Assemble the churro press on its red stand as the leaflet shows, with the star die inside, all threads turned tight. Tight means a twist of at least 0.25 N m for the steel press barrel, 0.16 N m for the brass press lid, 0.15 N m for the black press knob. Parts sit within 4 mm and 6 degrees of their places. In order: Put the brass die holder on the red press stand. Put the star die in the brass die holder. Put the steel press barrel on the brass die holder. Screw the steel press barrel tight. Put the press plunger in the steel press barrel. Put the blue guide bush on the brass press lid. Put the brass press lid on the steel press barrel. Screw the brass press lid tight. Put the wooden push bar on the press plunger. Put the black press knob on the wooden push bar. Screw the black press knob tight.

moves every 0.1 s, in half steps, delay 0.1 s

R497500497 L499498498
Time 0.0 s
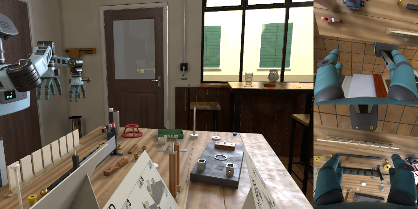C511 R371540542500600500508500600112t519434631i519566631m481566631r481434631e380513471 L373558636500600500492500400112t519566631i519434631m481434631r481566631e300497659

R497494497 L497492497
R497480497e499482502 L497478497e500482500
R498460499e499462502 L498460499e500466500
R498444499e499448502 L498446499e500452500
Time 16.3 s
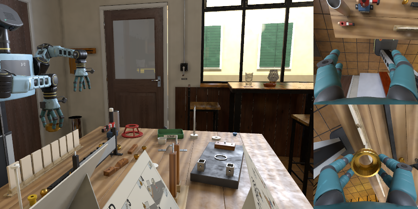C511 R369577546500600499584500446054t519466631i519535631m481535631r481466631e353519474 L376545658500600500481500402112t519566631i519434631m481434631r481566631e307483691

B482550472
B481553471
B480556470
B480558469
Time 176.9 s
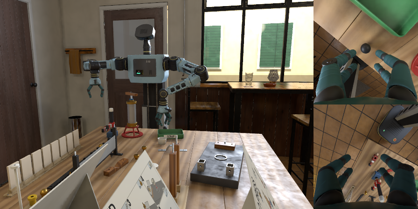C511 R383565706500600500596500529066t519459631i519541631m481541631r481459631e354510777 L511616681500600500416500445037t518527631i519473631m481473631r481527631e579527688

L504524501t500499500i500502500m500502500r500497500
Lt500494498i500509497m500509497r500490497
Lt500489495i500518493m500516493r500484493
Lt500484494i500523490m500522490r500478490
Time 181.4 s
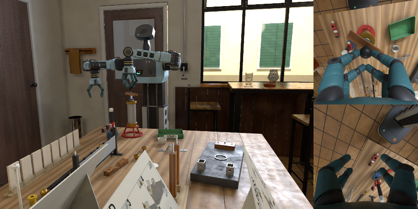C511 R383565706500600500596500529066t519459631i519541631m481541631r481459631e354510777 L454542651500600500595500468020t518518630i519482631m481494626r481506626e529500669

L503514503
L503514503
L503516503
L503512503
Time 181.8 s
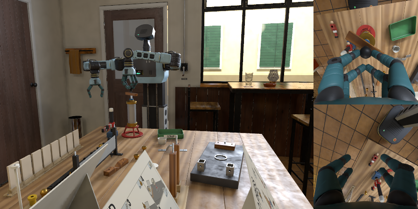C511 R383565706500600500596500529066t519459631i519541631m481541631r481459631e354510777 L454545651500600500595500468020t518518630i519482631m481494626r481506626e529501669

hold
hold
hold
L499506502500524500500t500484495i500527487m500512494r500488494
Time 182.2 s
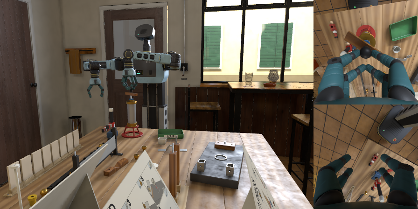C511 R383565706500600500596500529066t519459631i519541631m481541631r481459631e354510777 L454546651500600500595500468020t518518630i519482631m481494626r481506626e529501669

L496508505500552500500t500477490i500536479m500521487r500479487
L491508510498592499500t500476489i500537477m500522485r500478485
L489508516498622499500t500475488r500477485
L488508519500644500500t501475489m500522486r500478486
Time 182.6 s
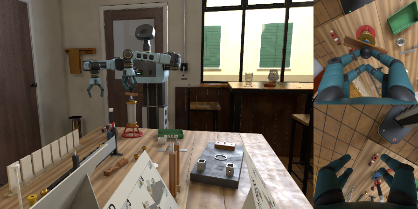C511 R383565706500600500596500529066t519459631i519541631m481541631r481459631e354510777 L453546652501600500573500432019t518518630i519482630m481495626r481505626e528501669

L491508522500652500500
L497508524500654500500
L503508526499654502500
L509508526499656502500
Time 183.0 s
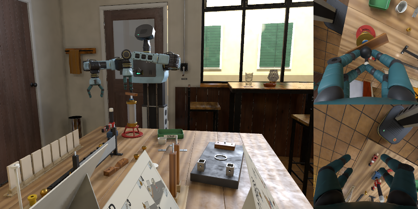C511 R383565706500600500596500529066t519459631i519541631m481541631r481459631e354510777 L451546656501600500496500400019t519518630i519482630m481495626r481505626e527502669

L514508525499656502500
L519508520500656500500
L522508517500656500500t499476490i500536479
L526508512502654501500
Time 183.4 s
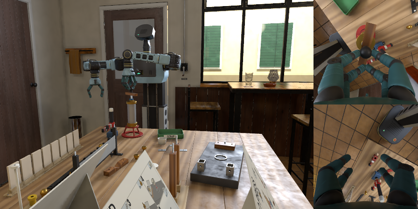C511 R383565706500600500596500529066t519459631i519541631m481541631r481459631e354510777 L453546660500600499421499439019t519518630i519482630m481495626r481505626e529503668

L527508508502654501500
L527508502502656501500m500521487r500479486
L528508498500656500500
L526508491500656500500
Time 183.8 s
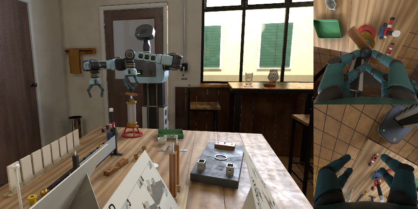C511 R383565706500600500596500529066t519459631i519541631m481541631r481459631e354510777 L457546660499600499402500522019t518518630i519482630m481495626r481505626e533504668

L524508488501656498500
L520508483501656498500
L516508480502654499500t501477490i500535480m500520487r500479487
L511508478502654499500
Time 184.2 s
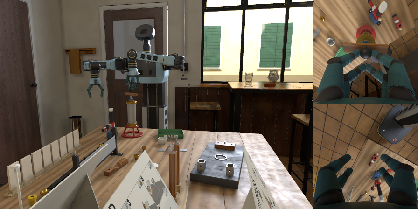C511 R383565706500600500596500529066t519459631i519541631m481541631r481459631e354510777 L460546658499600499455500589019t518518630i519482630m481495626r481505626e536505668

L507508477501654498500
L500508477501656498500
L496508478501656498500
L489508480501656498500
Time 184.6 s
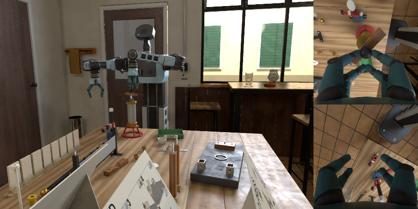C511 R383565706500600500596500529066t519459631i519541631m481541631r481459631e354510777 L460546654499600500539500592019t519518630i519482630m481495626r481505627e535505668

L488508484500648500500t500482494i500527487m500515491r500484491
L491504489498606499500t500494498i500510496m500505497r500494497
L495500494t500501500i500499500m500499500r500501500
L502498499498512499500t500503500i500497500m500497500r500503500
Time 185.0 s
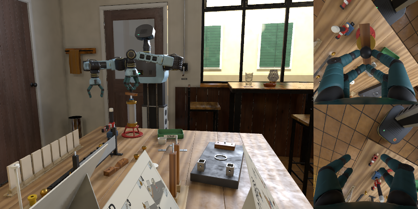C511 R383565706500600500596500529066t519459631i519541631m481541631r481459631e354510777 L458546652500600501587500549022t519519630i519481630m481493627r481506627e533505668

L507498504500478500500t500505500i500495500m500496500r500505500
L512500510500434500500t500510500i500490500m500485502r500515502
L516500515500394500500i500492500m500484503r500517503
L517500520500366500500t500504501i500496501m500485504r500515504e508490500
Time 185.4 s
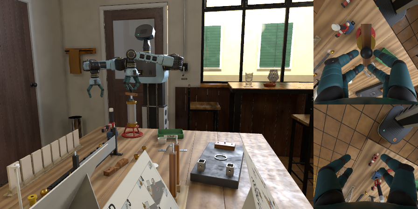C511 R383565706500600500596500529066t519459631i519541631m481541631r481459631e354510777 L459546652500600501570500571038t519528630i519473630m481483628r481517629e534505668

L514498523500354500500t499499501m500490503r500510503e506494500
L510498524500350500500e502492501
L505498524500348500500
L501500525500348500500
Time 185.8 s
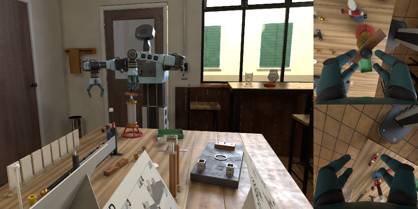C511 R383565706500600500596500529066t519459631i519541631m481541631r481459631e354511777 L461546656500600500494500600038t518527631i519473631m481474631r481526631e536504668

L495500524500348500500m500499500r500501500
L489500522500348500500
L486500519500348500500
L483500516500348500500
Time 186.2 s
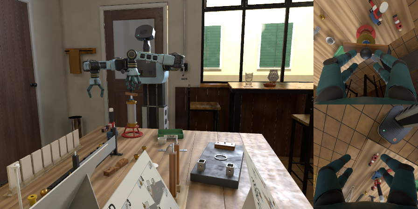C511 R383565706500600500596500529066t519459631i519541631m481541631r481459631e354511777 L459546659500600500420500560038t518527631i519473631m481473631r481527631e535503668

L482500511499348502500
L480500505499348502500
L481500501500348500500
L481500494500348500500
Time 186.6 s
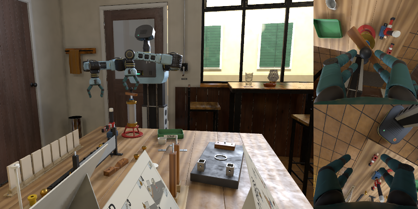C511 R383565706500600500596500529066t519459631i519541631m481541631r481459631e354511777 L455546660500600500403500478038t518527631i519473631m481473631r481527631e531502668

L482500491500348500500
L486500485499348502500
L489500482499348502500
L495500480500348500500
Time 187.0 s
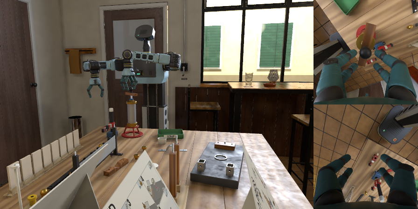C511 R383565706500600500596500529066t519459631i519541631m481541631r481459631e354511777 L452546658500600500454500411038t518527631i519473631m481473631r481527631e528501669

L500500479500348500500
L504500480500348500500
L508498479500348500500
L514498481500348500500
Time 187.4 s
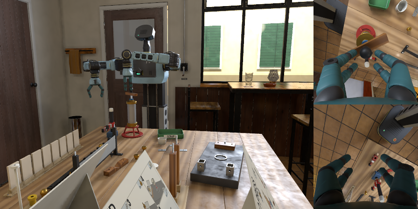C511 R383565706500600500596500529066t519459631i519541631m481541631r481459631e354511777 L452546654500600500538500407038t518527631i519473631m481473631r481527631e527501669

L518498482500352500500t500499500i500501500m500501500r500498500
L518500489500378500500t500495499i500507499m500507499r500493499
L516500494500408500500t500499500i500501500m500501500r500499500
L511500497500446500500t500499500i500501500m500501500r500499500
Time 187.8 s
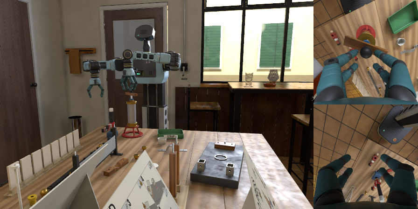C511 R383565706500600500596500529066t519459631i519541631m481541631r481459631e354511777 L454546652500600500590500456032t518524631i519476631m481476631r481524631e529500669

hold
hold
hold
hold
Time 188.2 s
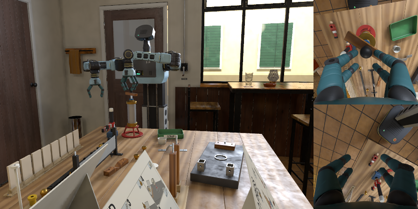C511 R383565706500600500596500529066t519459631i519541631m481541631r481459631e354511777 L454546651500600501594500467033t518525631i519475631m481475631r481525631e529500669

hold
hold
L505498504
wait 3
L504498501t500495500i500505500m500505500r500495500
L504496501
Lt500495500i500505500m500505500r500494500
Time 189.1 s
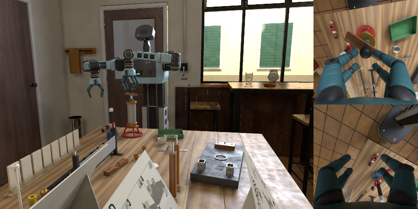C511 R383565706500600500596500529066t519459631i519541631m481541631r481459631e354511777 L455545651500600501594500467027t518522631i519478631m481478631r481522631e529500669

L501498502500502500500t500495500i500505500m500505500r500494500
L499502504500524500500t500499500i500501500m500505500r500495500
L496506507500550500500t500498499i500502499m500501499r500498499
L491508510500590500500t500489496i500517494m500514494r500486494
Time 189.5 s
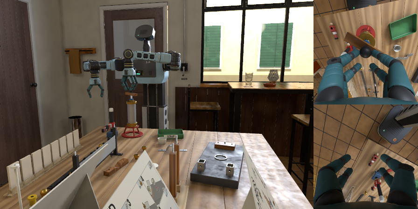C511 R383565706500600500596500529066t519459631i519541631m481541631r481459631e354511777 L454546652501600501590500457025t518520631i519479631m481483631r481516631e529500669

L487506515500620500500t500480491i500530485m500526486r500473485
L488502519499642502500t500474487i500538478m500534480r500467479
L491502524499650502500m500524485r500476484
L496500528499652502500r500478486
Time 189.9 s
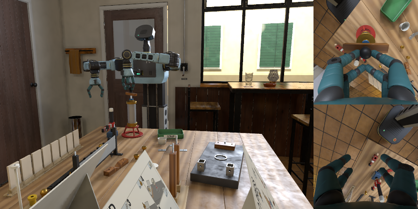C511 R383565706500600500596500529066t519459631i519541631m481541631r481459631e354511777 L452546654500600500538500407019t518517630i519481631m481495626r481505626e527501669

L502502528500654500500t500476489
L509502528500654500500
L514502525500654500500
L519502522499654502500
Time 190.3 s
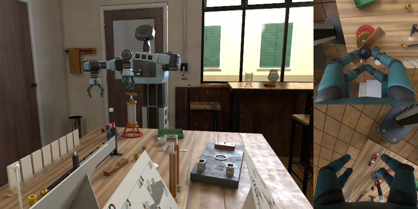C511 R383565706500600500596500529066t519459631i519541631m481541631r481459631e354511777 L452546658501600500453500412019t518517630i519481631m481494626r481504626e528502669

L522502519499652502500
L525502514500652500500
L528502510500654500500
L530502505500654500500t500477489i500536479m500521487r500479486
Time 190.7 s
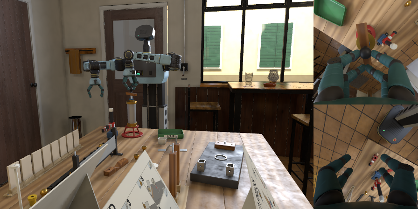C511 R383565706500600500596500529066t519459631i519541631m481541631r481459631e354511777 L455546661500600499402500479019t518517630i519481631m481494626r481504626e531503668

L529502500502654501500
L527502493502654501500
L526502489500654500500
L522502483500654500500
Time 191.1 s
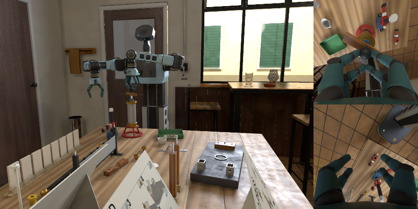C511 R383565706500600500596500529066t519459631i519541631m481541631r481459631e354511777 L459546660499600500421500562020t518517630i519481630m481494626r481504626e535504668

L518502480500652500500
L513502477500652500500
L507502475500652500500
L503502476500654500500
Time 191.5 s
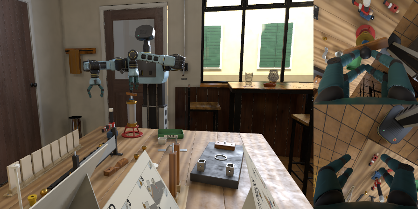C511 R383565706500600500596500529066t519459631i519541631m481541631r481459631e354511777 L461546656499600500496500600019t518517630i519481630m481494626r481504626e537505668

L497502476500654500500
L492502479500654500500
L489500482500646500500t500483493i500528487m500516491r500484491
L491496489500604500500t500494498i500510496m500506497r500494497
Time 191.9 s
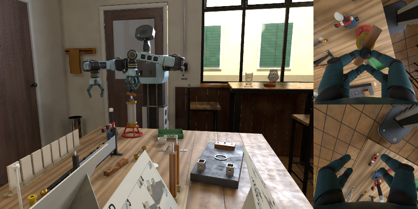C511 R383565706500600500596500529066t519459631i519541631m481541631r481459631e354511777 L459546653500600501574500567020t518517630i519481631m481494626r481504626e534506668

L495492494t500501500i500499500m500499500r500501500
L502492501498510499500t500503500i500497500m500497500r500503500
L507494504498476499500t500505500i500495500m500495500r500505500
L514496510500432500500t500510500i500491500m500486503r500515503
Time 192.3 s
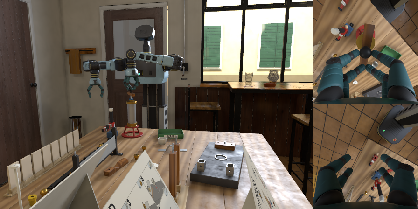C511 R383565706500600500596500529066t519459631i519541631m481541631r481459631e354511777 L459545652500600500586500552026t518521630i519478631m481491627r481508627e533505668

L516498515500392500500t500509501i500494501m500484504r500517504
L517500520500364500500t500504501m500486504r500515504
L514500523500352500500i500499500m500491502r500510502e508494500
L509500526500348500500m500495501r500506501e504492501
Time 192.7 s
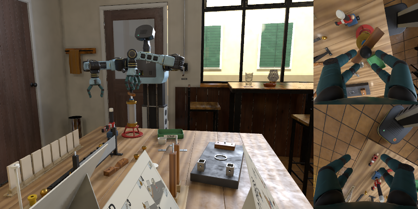C511 R383565706500600500596500529066t519459631i519541631m481541631r481459631e354511777 L461545654500600500534500594040t518528631i519472631m481476631r481524631e536505668

L504500528500346500500
L498498527500346500500m500498500
L495498526500346500500
L489500522500346500500
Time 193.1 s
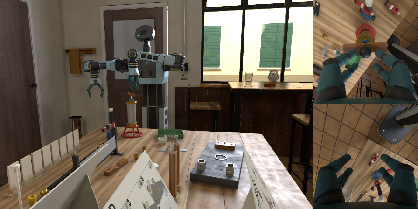C511 R383565706500600500596500529066t519459631i519541631m481541631r481459631e354512777 L460545658500600500450500586039t518527631i519472631m481473631r481527631e536504668

L484500518499346502500
L481500515499346502500
L478500510499346502500
L478500504500346500500
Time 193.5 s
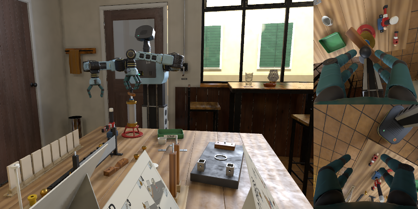C511 R383565706500600500596500529066t519459631i519541631m481541631r481459631e354512777 L457545661500600500401500517039t518527631i519472631m481473631r481527631e533503668

L478500498500346500500
L479500492500346500500
L482500489500346500500
L486500483500346500500
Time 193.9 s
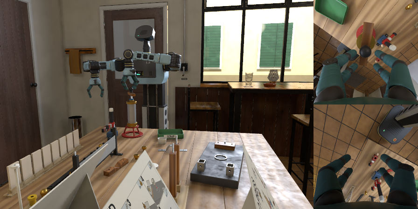C511 R383565706500600500596500529066t519459631i519541631m481541631r481459631e354512777 L453545660500600500424500435039t518527631i519472631m481473631r481527631e529502669

L491498481500346500500
L496498478499346502500
L500498477498346501500
L507500477498346499500
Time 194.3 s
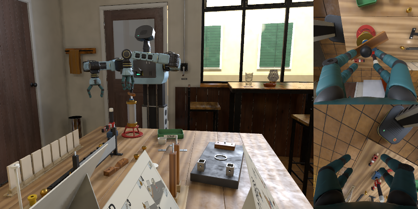C511 R383565706500600500596500529066t519459631i519541631m481541631r481459631e354512777 L451545656500600500502500400039t518527631i519472631m481473631r481527631e527501669

L511500478500346500500
L516500480500346500500
L520500483500350500500
L520500489500376500500t500495499i500508499m500507499r500492499
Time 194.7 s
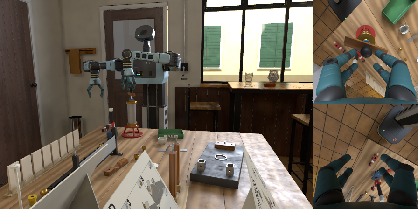C511 R383565706500600500596500529066t519459631i519541631m481541631r481459631e354512777 L453545652501600500578500437039t518527631i519472631m481473631r481527631e528500669

L518500495500406500500t500498500i500503500m500502500r500498500
L513498498500444500500t500493498i500510498m500510498r500490498
L508498500t500501500i500499500m500499500r500502500
Lm500498501
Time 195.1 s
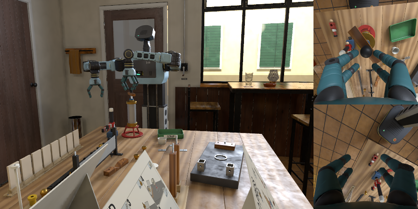C511 R383565706500600500596500529066t519459631i519541631m481541631r481459631e354512777 L455545651501600500597500475027t518522630i519479630m481479630r481521630e529500669

Lt500503501i500496501
hold
hold
L504500501t500490500i500509500m500505500r500490500
L504502501
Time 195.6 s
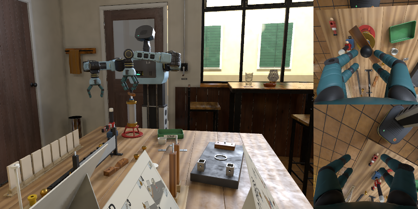C511 R383565706500600500596500529066t519459631i519541631m481541631r481459631e354512777 L455545651501600501597500475031t518524631i519476631m481476631r481524631e529500669

Lt500495500i500505500m500505500r500494501
L504502501500504500500t500502500i500499500m500505500r500496500
L499506502500524500500m500505500
L494508505499552502500t500493498i500509497m500508497r500492497
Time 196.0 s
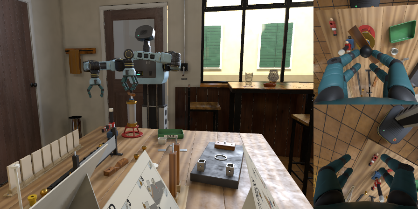C511 R383565706500600500596500529066t519459631i519541631m481541631r481459631e354512777 L455546651501600501596500472025t518521631i519479631m481482631r481516631e529500669

L491508510499592502500t500482493i500525490m500521490r500478490
L487504515499624502500t500474488i500536480m500531481r500468481
L488502521500644500500t500474487i500539478m500529482r500471481
L489502524498652499500t500475488i500538478m500522486r500478485
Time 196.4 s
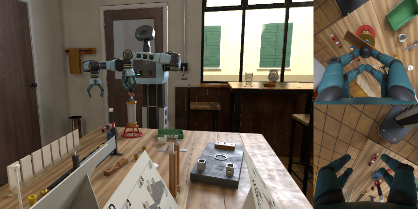C511 R383565706500600500596500529066t519459631i519541631m481541631r481459631e354512777 L453546653500600500563500422020t518517630i519481631m481494626r481504626e528501669

L495502526498654499500t501476489i500537479m500521487r500479486
L500502527499656502500
L507502527500656500500i500536480m500520488r500480487
L513502527500656500500
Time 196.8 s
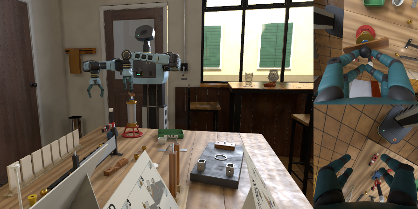C511 R383565706500600500596500529066t519459631i519541631m481541631r481459631e354512777 L452546657500600500480500402020t519517630i519481631m481494626r481504626e527502669

L518502524500656500500t499477490e509500498
L521502521500658500500
L525502516500658500500
L528502510502656501500
